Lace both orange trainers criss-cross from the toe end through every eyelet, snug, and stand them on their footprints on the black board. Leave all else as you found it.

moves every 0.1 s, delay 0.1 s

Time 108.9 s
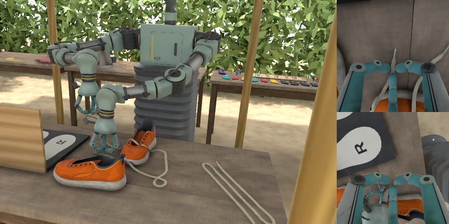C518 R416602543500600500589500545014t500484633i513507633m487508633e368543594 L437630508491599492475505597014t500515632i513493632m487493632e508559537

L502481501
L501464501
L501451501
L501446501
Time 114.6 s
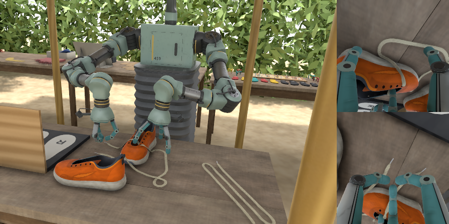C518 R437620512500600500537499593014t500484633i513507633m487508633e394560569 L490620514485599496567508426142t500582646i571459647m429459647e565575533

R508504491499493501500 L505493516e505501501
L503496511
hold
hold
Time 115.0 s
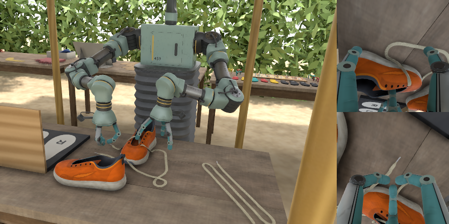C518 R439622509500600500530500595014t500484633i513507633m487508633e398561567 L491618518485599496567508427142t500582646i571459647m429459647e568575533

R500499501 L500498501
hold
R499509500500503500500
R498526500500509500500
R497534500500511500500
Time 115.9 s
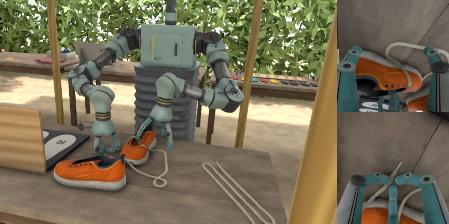C518 R438632509500600500540500592014t500484633i513507633m487508633e400567568 L491618518485599496567508426142t500582646i571459647m429459647e568575533

hold
hold
hold
Rt500505500i496498500m504498500
Rt500506500i496497500m504497500
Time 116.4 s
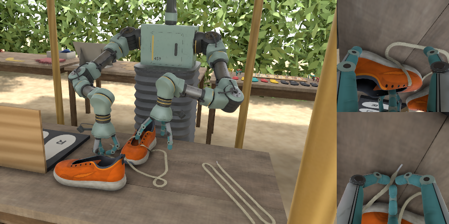C518 R438634509500600500540500592014t500484633i513507633m487508633e401568569 L491618518485599496567508426142t500582646i571459647m429459647e568575533

Rt500506500i496497500m504497500
Rt500505500i495497500m505497500
Rt500505500i495497500m505497500
R501499501t500506499i495497499m505497499
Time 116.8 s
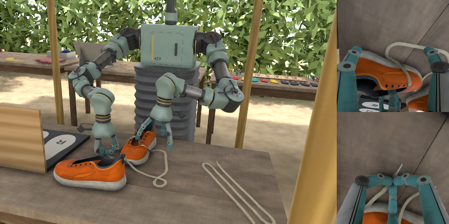C518 R438634509500600500540500592002t500491633i508504633m492505633e401568569 L491618518485599496567508426142t500582646i571459647m429459647e568575533

R501500501t500506499i495497499m505497499
Rt500507498i494496498m502499498
R501501502t500504497i496497497m504497497
R501501502t500507495i492495494m508495494
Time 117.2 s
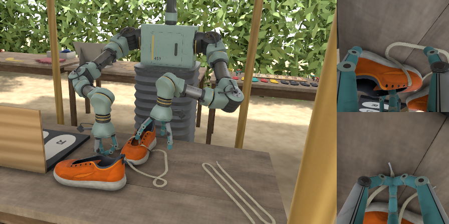C518 R438634509500600500540501592000t500494635i506504635m494504635e401568569 L491618518485599496567508426142t500582646i571459647m429459647e568575533

R501500502t500507494i491494493m509494493
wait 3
R501488502 L500485501
R501477502500503500500 L500471501
R502472500500516500500 L500458501
R503476500500531501500 L501458502
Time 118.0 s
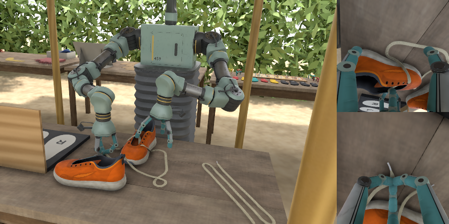C518 R438631509500600500540500592000t500494635i506504635m494504634e400567568 L491614518485599496567508426142t500582646i571459647m429459647e568572531

R504482500500542501500 L501469505500499500500
R505484500499546501500 L502483508501498499500
R505485500499547501500 L502493510501497499500
R505485500498547501500 L502496511501497499500
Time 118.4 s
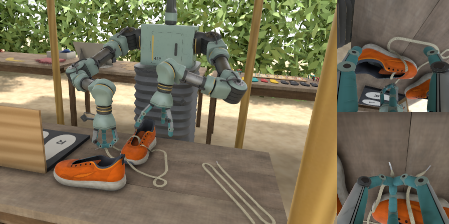C518 R439624509499600500573501568000t500494635i506504635m494504634e399562566 L491603519485599496568507427142t500582646i571459647m429459647e568563526

R505485500499547501500 L501497512500496499500
R506485499498547501500 L501497512500496499500e497498499
R506485499498547501500 L501497512500496499500e497498499
R507486499498547501500 L501497512501497499500e497498499
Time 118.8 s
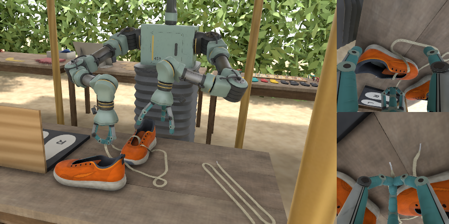C518 R440620508497600499598503520000t500494635i506504635m494504634e398557564 L492603523487599496571507430142t500582646i571459647m429459647e568561525

R507486499498547501500 L501497512501497499500e497498499
R507486499498548501500 L501497512501497499500
R507486499497548501500 L502497512500497499500
R508486499497548501500 L502498511500496499500
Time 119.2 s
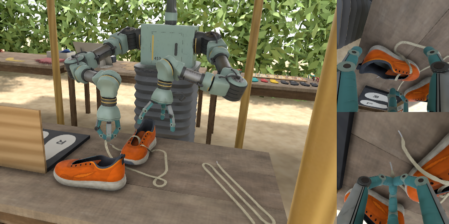C518 R442616507495600499594504466000t500494635i506504635m494504634e399552561 L492602527488599496574507433142t500582646i571459647m429459647e567560525

R508487499496547501500 L502497511500496498500
R509487499496547501500e508488491 L501497511501496498500
R509488499496547501500 L501497512501497499500
R510488498496547500500 L501497512501497499500
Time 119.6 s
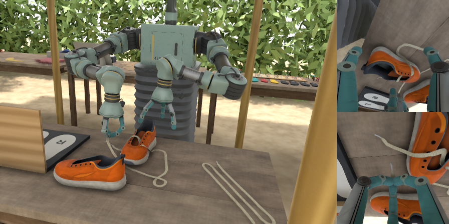C518 R445612506493600498562503421000t500494635i506504635m494504634e400546558 L493602530490599496577505436142t500582646i571459647m429459647e567558524

R512490498496547500500 L501497512500497499500
R513492498496547500500 L501497512500496499500
R513495498496547501500 L501497512500496499500
R512497497495545500500 L502497512500497499500
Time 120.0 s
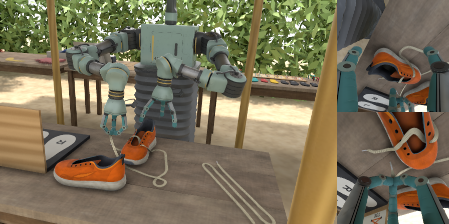C518 R449609505491600498511499401000t500494635i506504635m494504634e403541555 L493601534491600496579505439142t500582646i571459647m429459647e566556523

R509498498496532500500 L501498508500498499500
hold
hold
R500499502500501500500
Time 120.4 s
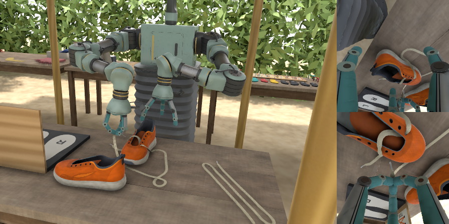C518 R452608504490599497471494405000t500494635i506504635m494504634e406538553 L494601536492600496581504442142t500582646i571459647m429459647e565554522

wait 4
L500498502
R499499501 L499498502
hold
hold
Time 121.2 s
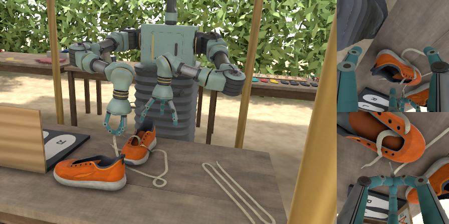C518 R452608504490599497470494405000t500494635i506504635m494504634e406538553 L494601537492600496581504442142t500582646i571459647m429459647e565554522

L500499501
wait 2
R501498502505511504500
R502498502509523509500
R504499502512531513500
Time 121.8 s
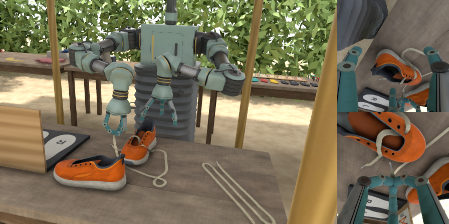C518 R451608505489599499468495405000t500494635i506504635m494504634e407538553 L493601537492600496581504442142t500582646i571459647m429459647e565554522

R506501502512534516500
R508505504511533518500
R509506505509531518500
R507505504505522513500
